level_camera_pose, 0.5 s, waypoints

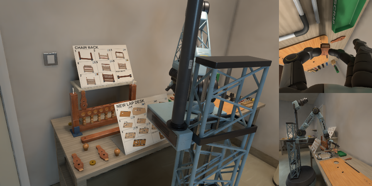R 360 575 1528, 22 82 53, -42 -41 81, 19, tips 0 -24 158, 30 95 177, 0 18 160, -30 94 177. Base. Camera 1469, 2 35 93, 100 -6 0
R590644632522582553458459581019t500500500i500500500m500500500r500500500 B500500500

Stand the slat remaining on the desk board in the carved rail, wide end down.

R563628635515577562474443578004t500518490m500474484
